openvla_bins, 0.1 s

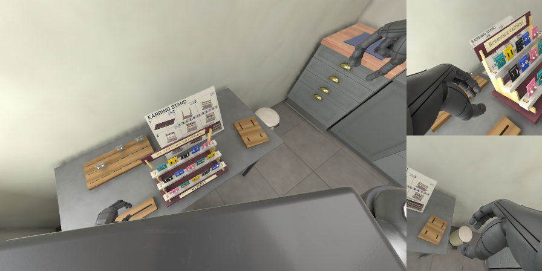R 352 -147 326, 0 51 86, -15 -85 50, 36, tips 13 15 104, 20 63 105, 5 63 105, -9 34 56, -18 32 50. L -265 267 522, 24 20 95, 19 95 -24, 19, tips 12 -23 104, 20 -55 105, 6 -55 105, -9 -34 56, -18 -33 50. Base. Camera 1575, 0 -51 -86

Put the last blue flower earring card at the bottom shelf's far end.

128 128 128 128 128 128 114 128 128 128 128 128 128 128 128 128 128 128 128 128 128 128 128 128 128 128 128 128 61 128 128 128 128 128 128 128 128 128 128 128 128 128 128 128 128 128 128
